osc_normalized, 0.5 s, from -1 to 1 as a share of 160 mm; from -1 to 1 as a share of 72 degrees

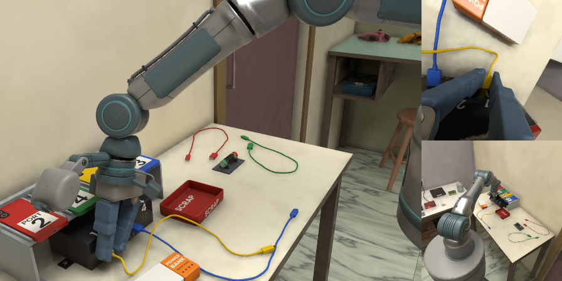R 475 638 40, -8 33 -94, -17 93 33, 14. Camera -65 947 526, 61 -67 -41, -74 -67 -1

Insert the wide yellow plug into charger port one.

[-0.034, -0.019, 0.120, 0.000, 0.000, 0.001, 0.36]
